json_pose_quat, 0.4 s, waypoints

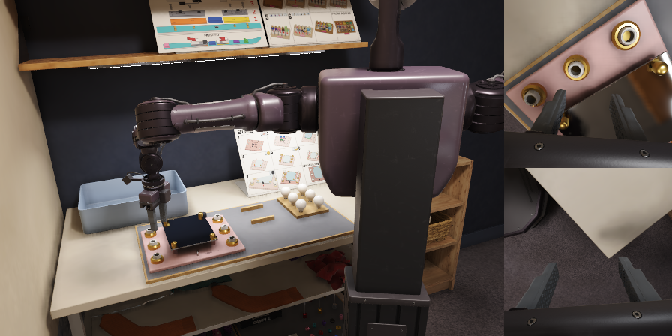R 461 -218 922, 0 0 -100, 99 -14 0, 69. L 193 640 886, 0 0 -100, 99 -17 0, 50. Base. Camera -868 169 1459, 93 14 -34, 14 -99 -4
{"right": {"position": [0.461, -0.218, 0.922], "rotation": [0.001, -0.756, -0.655, 0.000], "gripper": 0.069}, "left": {"position": [0.193, 0.640, 0.886], "rotation": [0.000, -0.765, -0.645, -0.003], "gripper": 0.050}, "base": [0.000, 0.000, 0.000]}

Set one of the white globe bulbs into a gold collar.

{"right": {"position": [0.462, -0.217, 0.921]}, "left": {"position": [0.284, 0.525, 0.892], "rotation": [0.001, -0.765, -0.644, -0.001]}, "base": [0.000, 0.000, -0.001]}
